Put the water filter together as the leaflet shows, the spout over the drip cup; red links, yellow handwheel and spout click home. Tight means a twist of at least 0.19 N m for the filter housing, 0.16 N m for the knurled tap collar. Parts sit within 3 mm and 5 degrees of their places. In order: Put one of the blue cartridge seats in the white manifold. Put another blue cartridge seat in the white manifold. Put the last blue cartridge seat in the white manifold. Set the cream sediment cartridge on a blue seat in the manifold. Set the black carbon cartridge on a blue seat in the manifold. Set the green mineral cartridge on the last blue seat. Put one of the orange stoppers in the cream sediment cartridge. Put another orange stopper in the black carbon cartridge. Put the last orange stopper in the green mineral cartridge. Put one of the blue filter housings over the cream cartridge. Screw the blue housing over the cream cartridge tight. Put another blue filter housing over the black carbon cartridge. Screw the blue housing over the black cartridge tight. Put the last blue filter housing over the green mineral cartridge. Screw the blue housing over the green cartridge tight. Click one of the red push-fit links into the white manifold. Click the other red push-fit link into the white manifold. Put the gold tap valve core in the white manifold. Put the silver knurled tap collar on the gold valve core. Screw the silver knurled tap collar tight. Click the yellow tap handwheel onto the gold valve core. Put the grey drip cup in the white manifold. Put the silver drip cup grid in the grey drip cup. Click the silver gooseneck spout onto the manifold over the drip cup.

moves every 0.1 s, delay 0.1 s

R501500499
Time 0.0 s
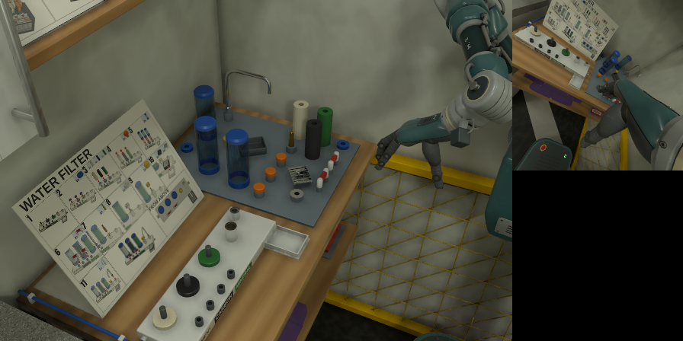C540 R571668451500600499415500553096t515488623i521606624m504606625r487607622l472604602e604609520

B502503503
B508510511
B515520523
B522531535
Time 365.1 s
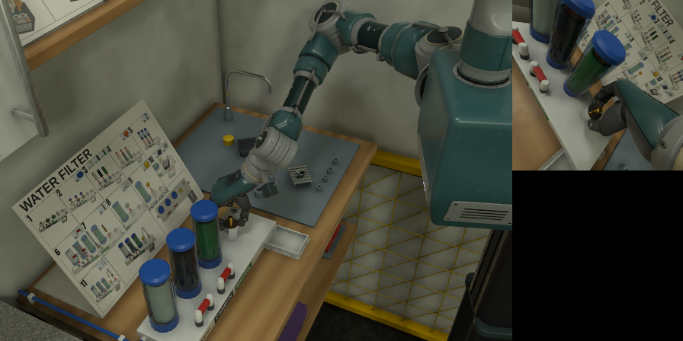C540 R481720471500600500401500514028t514523625i524566626m507566626r490540565l479539559e540635532

R501500498501555500500r500500497
R501500498501551499500m499486494r500500497l500500498e474525471
R502499498501533499500l500500498
Ri498485495r500500497l500501498
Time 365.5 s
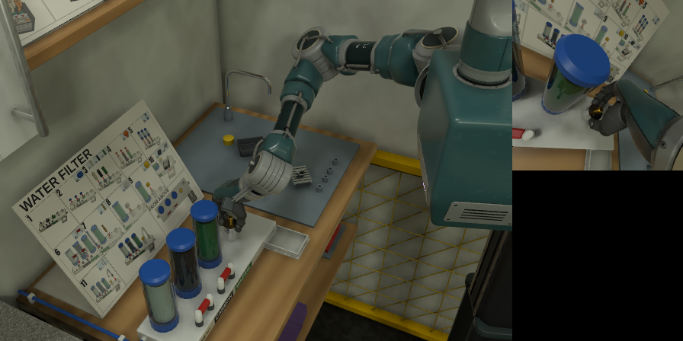C540 R481720470500600500436500577026t513525624i524565626m506566625r491540561l479540555e530645521

hold
R502500498500500500500t503520494i499488496m500489495r500500497l500501498
Rr499501497l500501498
Rt503523493i498487496m500487495l500501498
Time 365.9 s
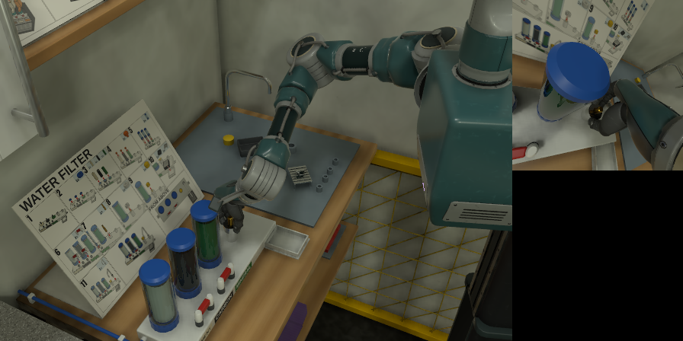C540 R482720470499600500440499580026t514525624i524565625m505566625r491540558l479541553e530645521

R501499498t504527491i497485495m500485494
R501499498500505500500r500502499
R501500498500510500500l500500499
R501500498500516500500t503527491
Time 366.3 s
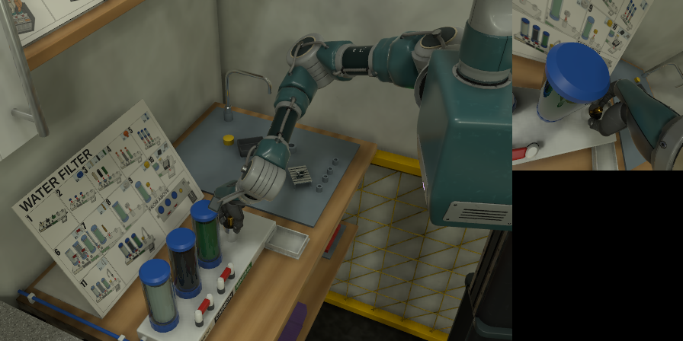C540 R482720470499600500444499583026t514525624i524565625m506566625r490542556l478542551e529646520

R501499498500520500500e492507489
R501500498500514499500
hold
R502499498500501500500
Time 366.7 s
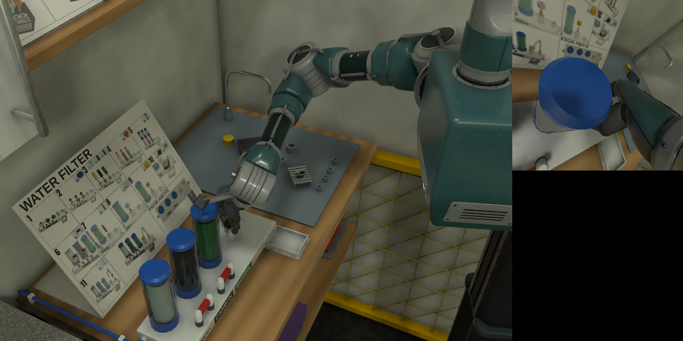C540 R481720470500600501462499593025t514525624i524565625m506566625r490542556l478542551e527648517

hold
hold
R501500498500504500500
R501500498500510500500
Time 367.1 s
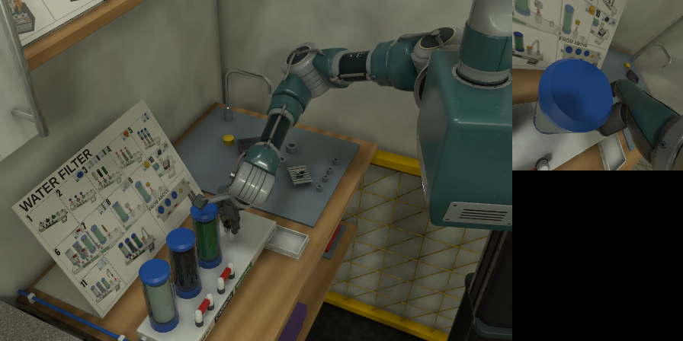C540 R482720470499600501463499593026t514525624i524565625m506566625r490542556l478542551e527649516

R501499498500517500500
R501499498499520500500
R501500498499514500500
hold
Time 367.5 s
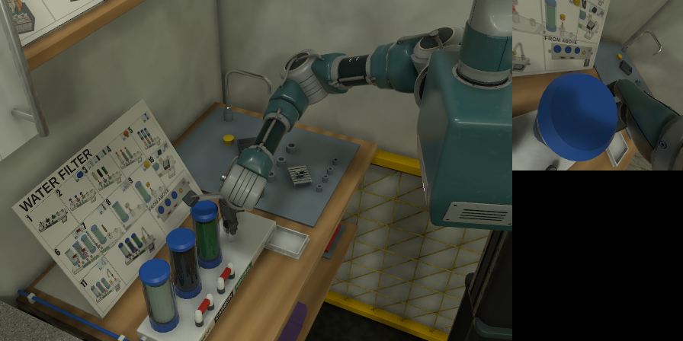C540 R482720470499600500486500599026t514525624i524565625m506566625r490542556l478542551e526652513

hold
R501500497500505500500
R501500497500510500500
R501500497500516500500e496504492
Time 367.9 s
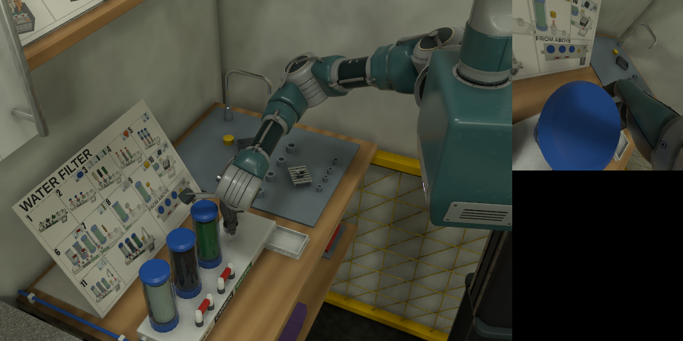C540 R482720470499600501493499600025t514525624i524565625m506566625r490542556l478542551e526653512

R501500497500520500500
R501500497500514499500
hold
R502499498499501500500
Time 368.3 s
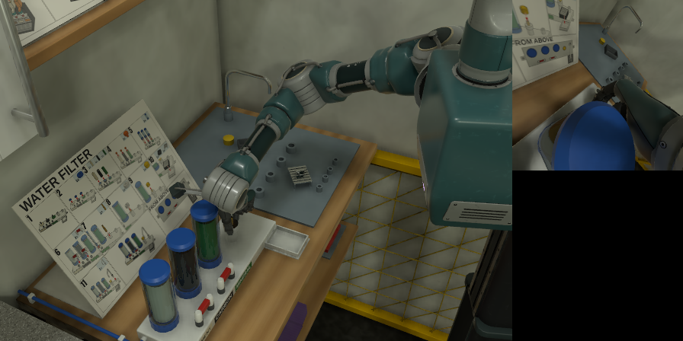C540 R482720470500600501514499599025t512525624i524565625m506566625r490542556l478542551e524655509

hold
hold
R501500497500499500500t505520495i498488497m500488495
R501500497500498500500t502507499i499496499m500496499
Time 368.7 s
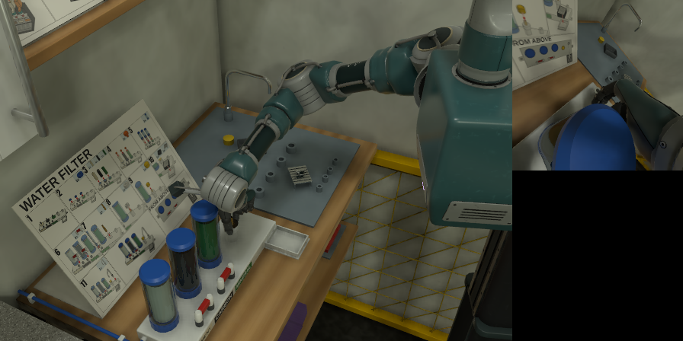C540 R482720470500600501514500599026t513525624i524565625m506566625r490542556l478542551e525655509

R501499497500497500500t500499500i500501500m500501500
R501500498499496500500t500499500i500501500
R501500498499493500500t500498500i500501500m500501500
R501500498500487500500t500498500i500501500m500501500
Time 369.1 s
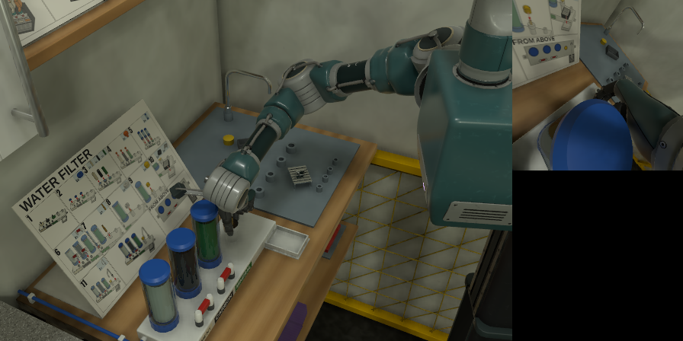C540 R482720470500600500507500600030t513523624i525568626m506569626r490542556l478542551e525654510

R500500499500472500500t500495500i499505500m500505500r500499501l500499501
R500500499500456500500t501495500i499507499m500507499r500497503e509479524
R501499500500447500500i499506499m500506499r500498506l500499504
R501499500500445501500t502499500i500502500m500502500l501499503e519472532
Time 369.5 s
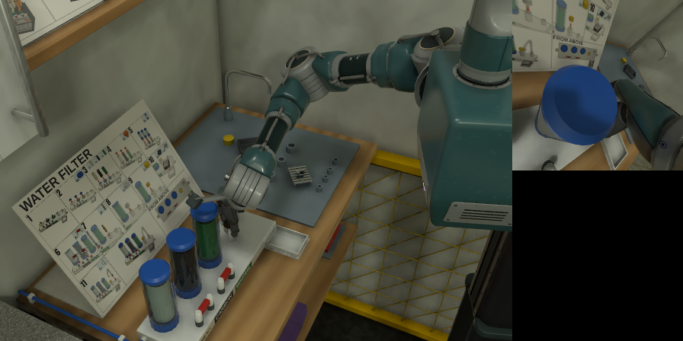C540 R481720470500600500453500588042t514519624i524575625m506576625r490540559l478540552e528647518

R501499500500445501500r500500503l501499506
R501499500500446500500m500499500r500500502
R501499499500446500500r500500502l500500504e529472529
R500499499499445501500r500500502
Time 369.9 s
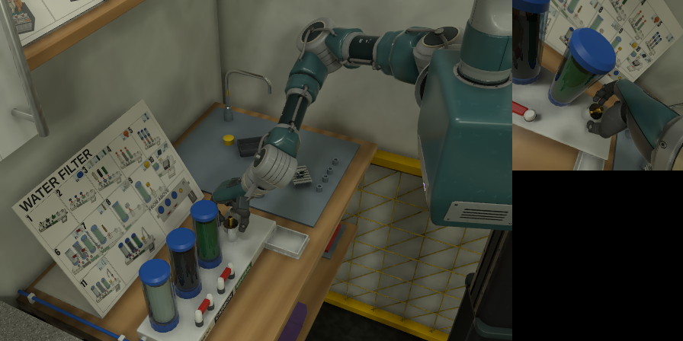C540 R482720470500600501404500529042t515519624i524575626m506575625r490540563l478539558e538636531

R500499500499445501500r500500502
R500499500499449500500r500500502e512470513
R499498500499468501500
R498498500499488501500
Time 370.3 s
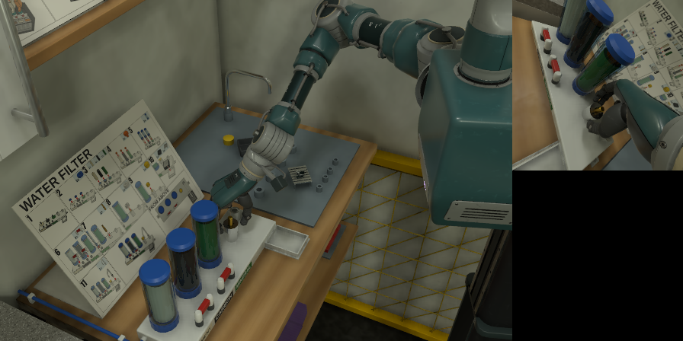C540 R481720470500600501407500462042t515519624i524575626m506575625r490540566l478540559e544626536

hold
hold
R501500500500502500500t500503500i500496500m500497500
R501500500500503500500t500505500i500494500m500495500
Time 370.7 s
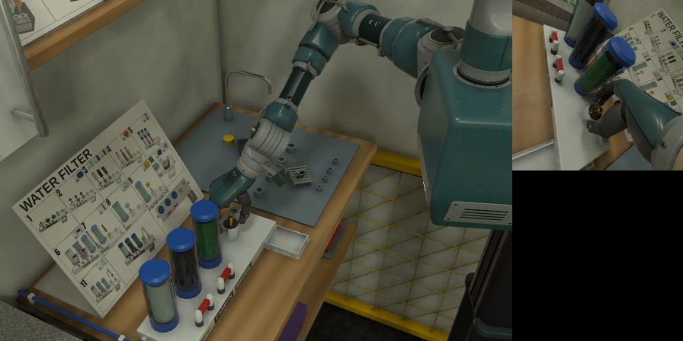C540 R481720471500600500408500461040t515519624i524574626m506575625r490540566l478540559e544626536

R501499499500503500500i500494500m500495500
R501499498500502500500t500504500i500494500m500495500
R501499498500503500500t500504500i500494500m500495500
R501500499500504500500t500504500i500498500m500495500
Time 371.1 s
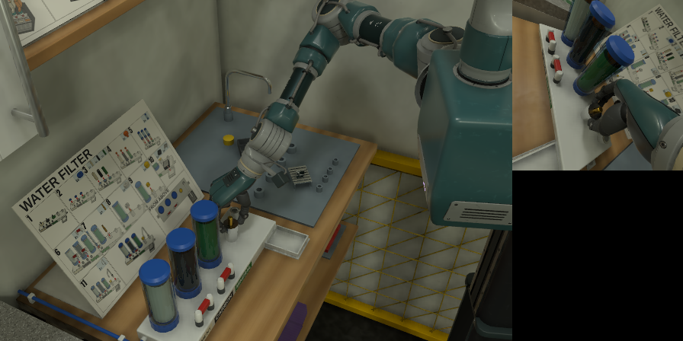C540 R481720471500600500406500465029t515524624i524567626m506568625r490540566l478540559e544626536

R501500499500507500500t500499500m500495500
R501500499500511500500t501505499i499494499m500498499
R502500499500519500500t502516496i498489497m500494497r500501498l501500498
R502500498500527500500t503526492i498485495m500490495r500500497e496515495
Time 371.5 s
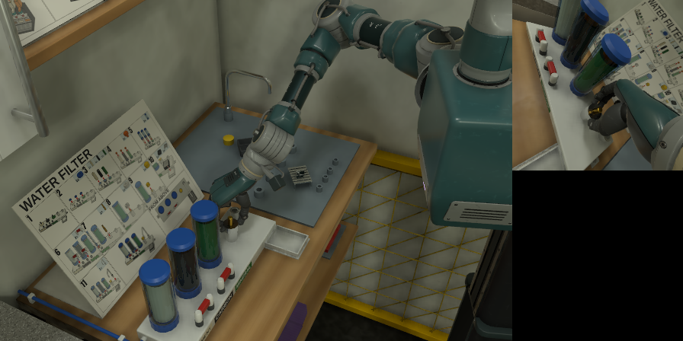C540 R481720471500600500402500482027t513524624i524566626m506566625r490540565l478540559e545630536

R502500499501531500500t505528491i498484495m499488495r500500497l501500497
R501500499501530500500t507528491r500500497
R501500499501519500500t510528491m499487495r500500497l500500498e490507493
Rr500500497l500500498
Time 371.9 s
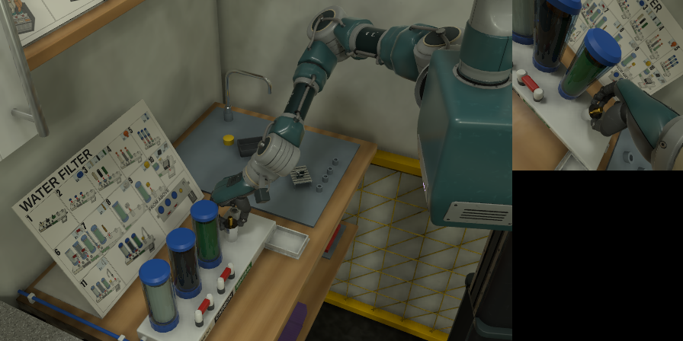C540 R481720470499600500402499518024t508526624i525564625m506566625r490540562l479540556e542635533

R501500499500502499500t513528491r500500497l500501498
hold
Rt514528491i496485495r500501497l500501498
hold
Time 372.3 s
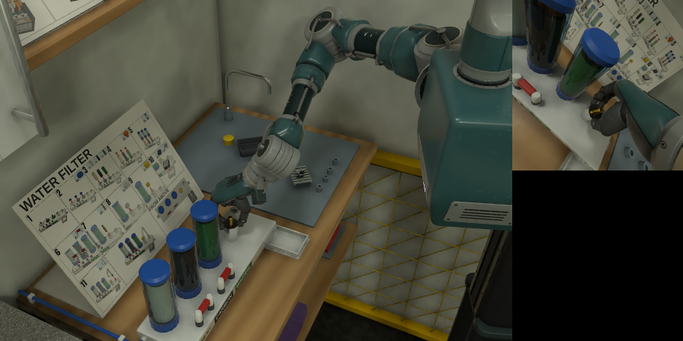C540 R481720470500600500402500521024t509526624i525564626m506566625r490540559l479541554e540635532

R501500499500505500500t515528490l500501498
R501500499500511500500r499501499
R502500499501517500500
R501500498501520500500
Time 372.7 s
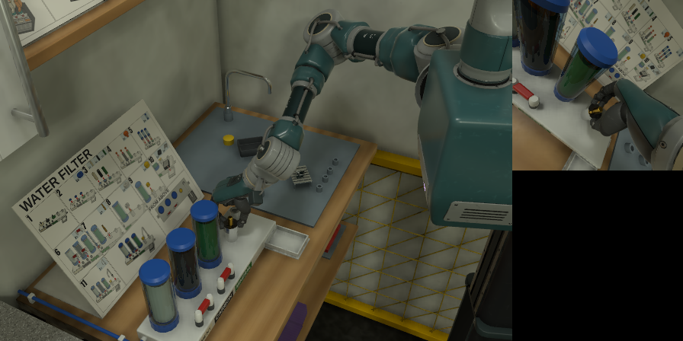C540 R481720471499600500405499530024t510526624i525565626m506566625r490541557l478542552e540636531

R501500498500515499500t515528490i496484494r500502499l500500499
hold
R501499499500502500500t518528490
hold
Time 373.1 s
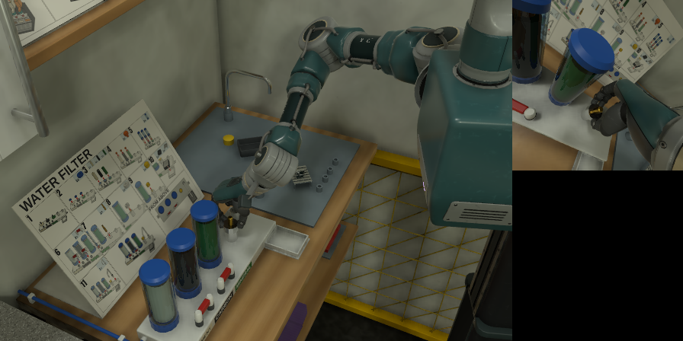C540 R481720471500600500410500544024t509526624i525565625m506566625r490543556l478542551e537639529

hold
R501500498500506500500t519529489i496483494
R501500498500512500500
R501499498500519499500e489506490
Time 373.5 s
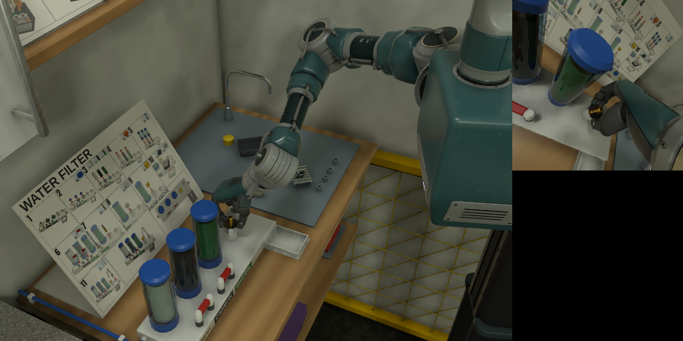C540 R481720471499600500413499550025t509526624i525565625m506566625r490543556l478542551e536640528

R501500498500522499500
R502500500501516500500t509527490m499484494
Rt498518494m499483493
Rt489509497i499490496m500488495
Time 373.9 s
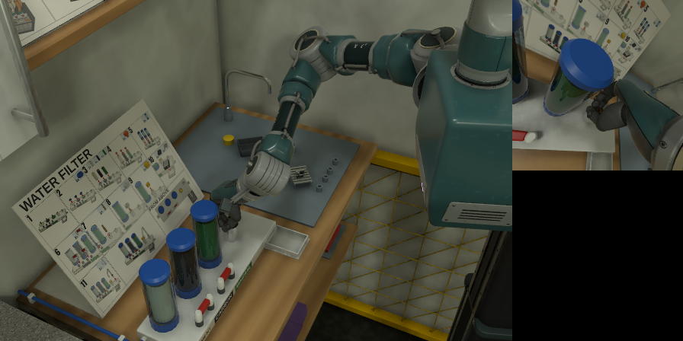C540 R480720470499600500425499567000t530549616i522559624m505564624r490543556l478542551e533643524

Rt488501501
Rt492501500i499492497
Rt491493503i500498499m500495497r500499502l500499501
Rt490479507i500509501m500505500r500499503l501498505
Rt489469508i501516502m501511501r500498508l500499506
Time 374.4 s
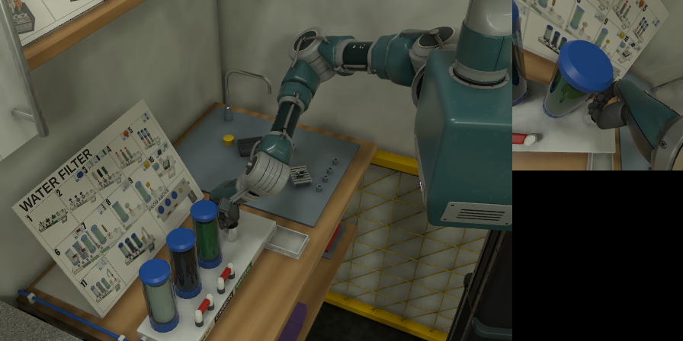C540 R480720470498600500426499567000t530549616i523558624m506564624r490543556l478541551e533643524

Rt488466508i501517502m501511501r500499505l501499507
Rt486467505i500510500
Rt484477501i500503500r500500502
Rt494497500
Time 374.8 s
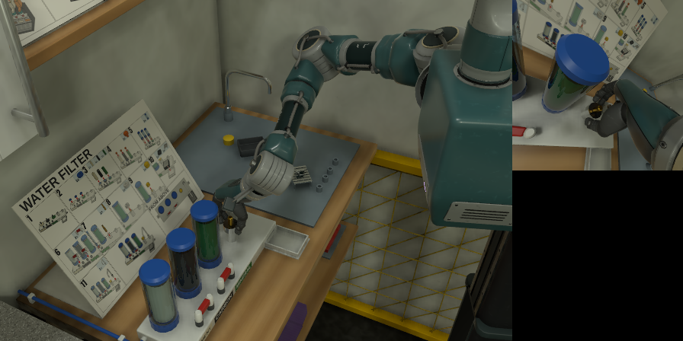C540 R482719471499600500426499567047t517514625i524576625m507576625r490541563l479539559e533643524

Rt500506500r500500502
Rt503508500
Rt502505500r500499501
Rr500499501
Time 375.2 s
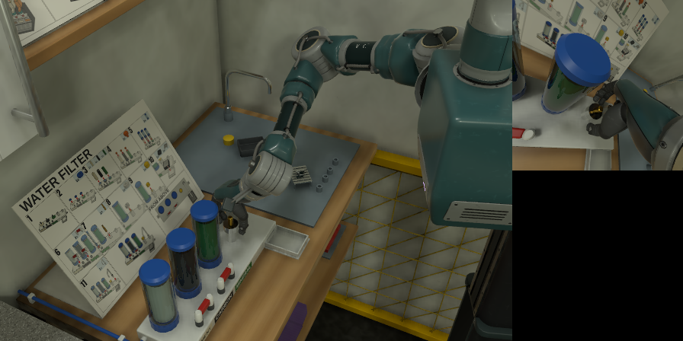C540 R482720470499600500426499567045t514517624i524576626m507576625r490541565l479539559e533643524

hold
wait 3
R501500499500501499500t501505500i500494500m500495500
R501500500500502499500
R501499499500503500500t500505500i500494500m500495500
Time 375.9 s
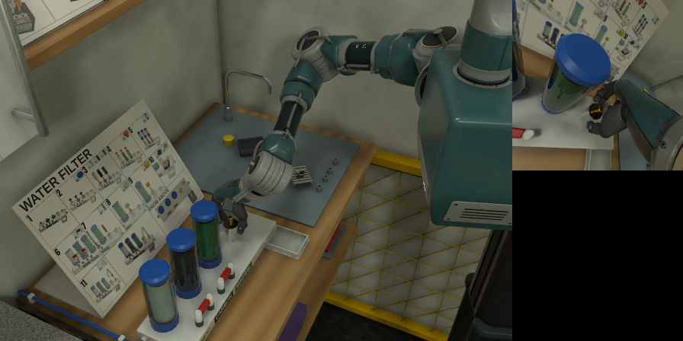C540 R482720470500600500426500567041t515518625i524575626m507575625r490540566l479539559e533643524

R501499499500503500500t500504500i500494500m500495500
R501499498500503500500t500504500i500494500m500495500
R501500499500504500500t500505500i500497500m500495500
R502500498500507500500t500499500i500500499m500495500
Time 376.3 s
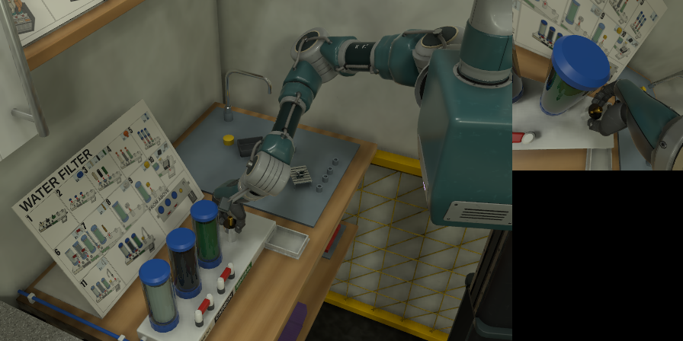C540 R482719471500600500430500571029t515524625i524567626m507568626r490540566l479539559e532643523

R502500498500511500500t501510497i499493498m499496498r500500499l500500499
R501500498500518500500t502521494i498487497m499491496r500500497l500500497e491507490
R501500498500525500500t503529490i497483495m499487494
R501499499501529500500t505528491r500500497l501501497
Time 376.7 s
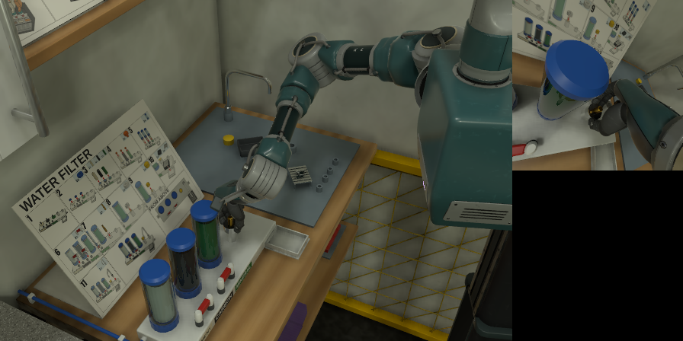C540 R482720470500600500442500581026t513526624i524567626m506566625r490540564l479539558e530645521

R502500499501528499500t508527491r500500497l501501498
R502500499500518499500t512527491l501501498
Rt515527491m499487495r500500497l500500498
hold
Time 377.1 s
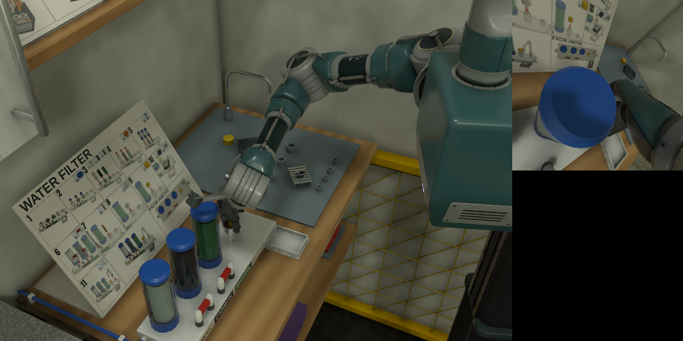C540 R481720470500600500474500596024t506527623i524565625m506567625r490540560l479541555e527651515

Rt517527491r500501497l500500498
Rt514521494i498489497m500490496
Rt505507499i499496499m500496499r500500501l501500500
Rt499500500i499500500m500501500l500500501
Rt499499500i499501500
Rt500498500i499501500m500502500
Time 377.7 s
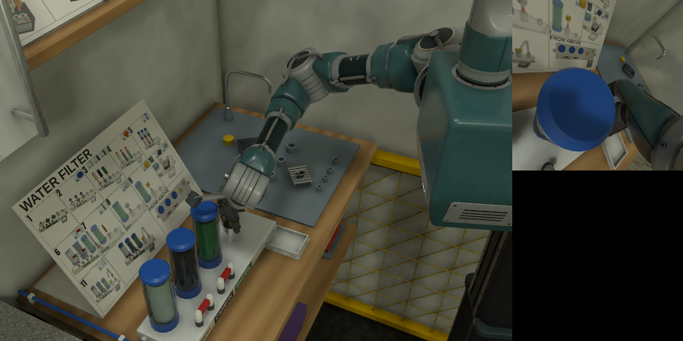C540 R482720470500600500474500597027t506526623i525567626m506568625r490540559l479540553e527651515

Rt501498500i500502500m500502500
Rt502494500i500505500m500505500r500500501l500500501
Rt505492500i499509499m500508500r500500503l501499502
R501499499t506494501i499509499m500505500r500500504l501498503
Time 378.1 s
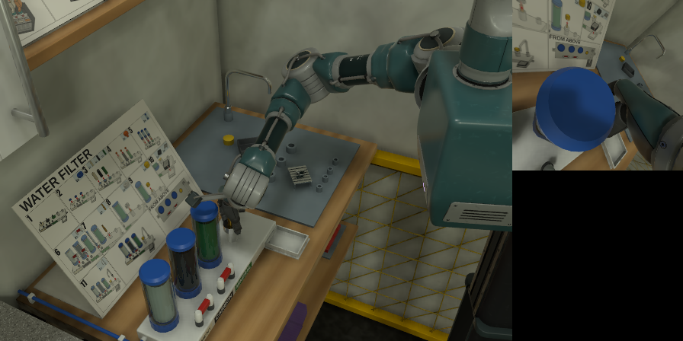C540 R482720470500600500474500597035t507522623i525571626m506572625r490540560l478540554e527651515

Rt506497501i499504500r500500504l501498503
hold
Rt503500500r500500502l500500502
Ri500499500r500500502
hold
Rl500501501
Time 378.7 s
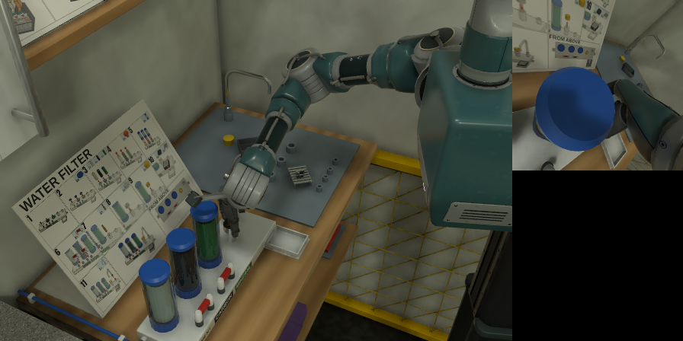C540 R482720470500600500474500597044t515517624i524577625m506576625r491540566l479539559e527651515

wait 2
R501488499t500495500i500505500m500505500e498492502
R501476500
R500465506
R500463515500501500500
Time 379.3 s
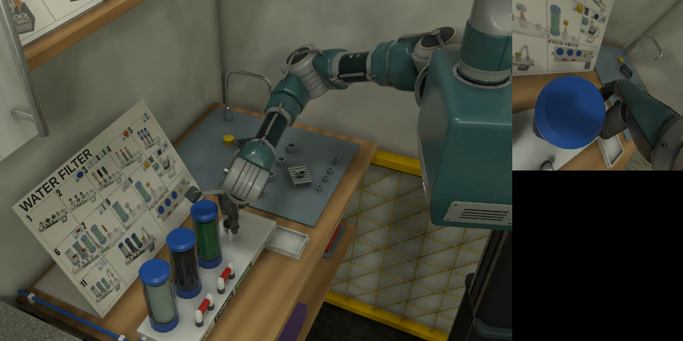C540 R482715470500600500474500597051t515514624i524580625m506580625r491540566l479539559e527648516

R500474531500502500500
R499490546500503500500e523481527
R498501554500503500500
R498505555500503500500
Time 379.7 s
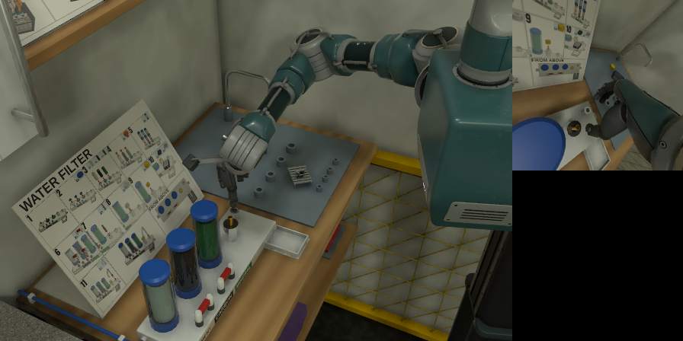C540 R481705483500600500477500597054t515512624i524581625m506581625r491540566l479539559e533641525

R498508554501503500500
R498508554501504500500
R498507554500504501500e523487515
R498507555500503501500
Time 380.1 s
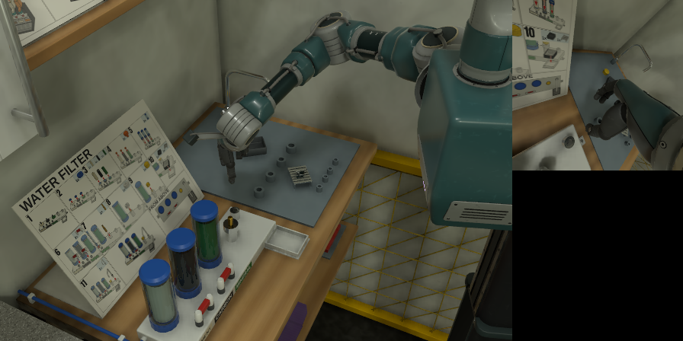C540 R480708510501600500482500598054t515512624i524581625m506581625r491540566l479539559e547635535

R498507555500503501500
R498508554501503500500
R498507554501503500500
R498507554500503501500
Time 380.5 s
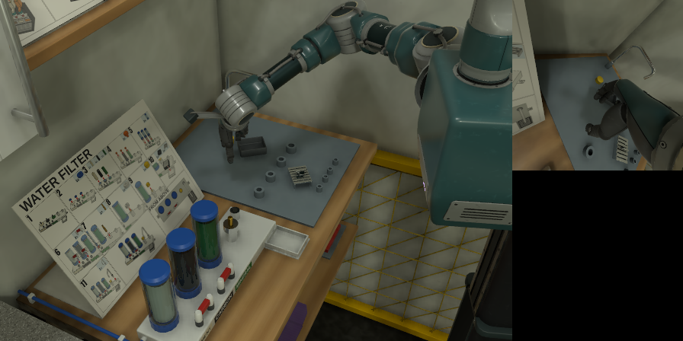C540 R478712533501600500486500599054t515512624i524581625m506581625r491540566l479539559e553632539

R498507555500504501500
R498507554501503500500e502497501
R498506553501503500500
R498507550501503501500
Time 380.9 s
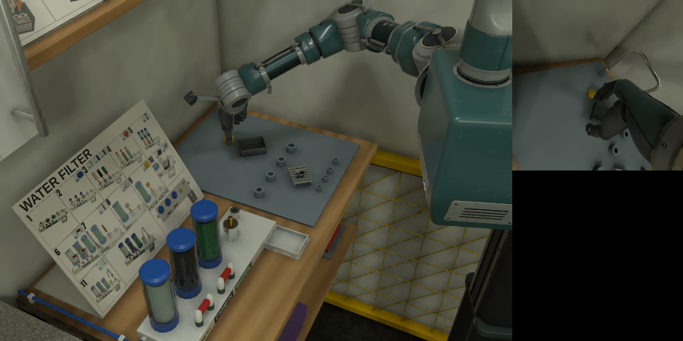C540 R477715557501600500491500600054t515512624i524581625m506581625r491540566l479539559e555632540

R499512539501503501500
R500516525
R500516510
R500512502
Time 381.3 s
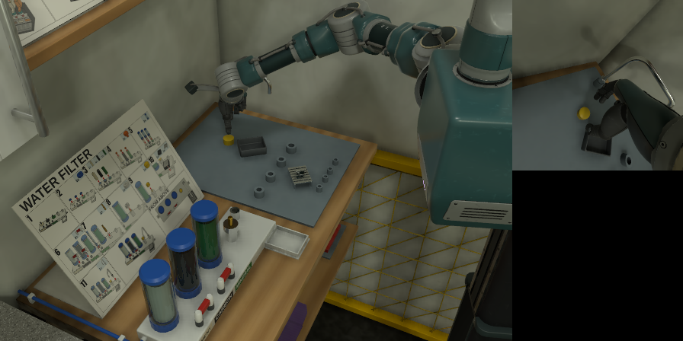C540 R476720571501600500494500600054t515512624i524581625m506581625r491540566l479539559e553634538

R501506498
R501501498
hold
hold
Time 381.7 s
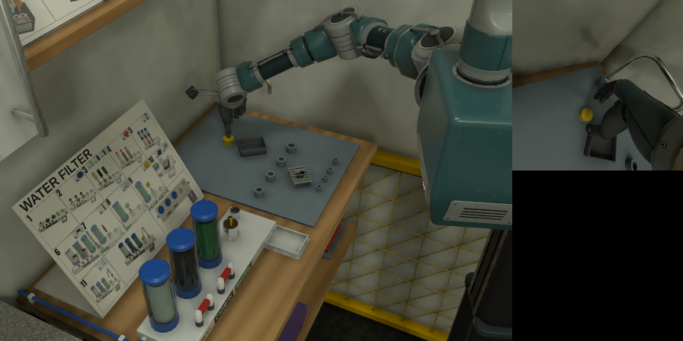C540 R476723572500600500494500600054t515512624i524581625m506581625r491540566l479539559e552636537

hold
R501507498t500506500i500495500m500495500
R501514497
R501518497t500506500i500495500m500495500
R501516498t500504500i500495500m500495500
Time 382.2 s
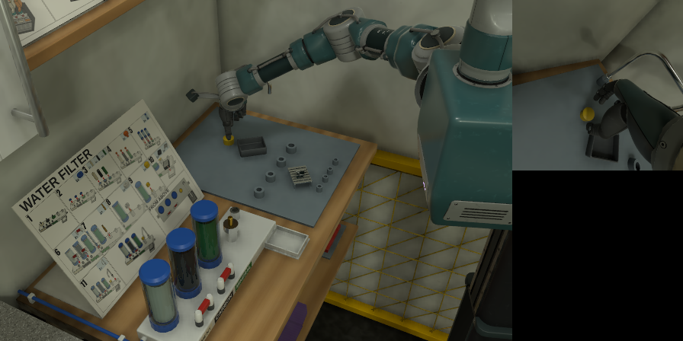C540 R476726572500600500494500600046t515516624i524578625m506577625r491540566l479539559e551637537

R501512499t500504500i500495500m500495500
R501508498i500495500m500495500
R501504498t500504500i500495500m500495500
Rt500504500i500495500m500495500
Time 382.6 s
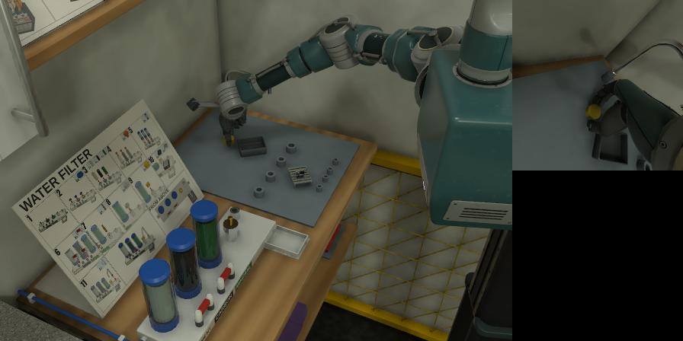C540 R476732571500600500494500600036t515521624i524572625m506571625r491540566l479539559e549641535

Rt500504500i500495500m500495500
Rt500504500i500495500m500495500
Rt500499500i500497500m500499500
Rt501513497i499494498m500495498r499500499l500500499
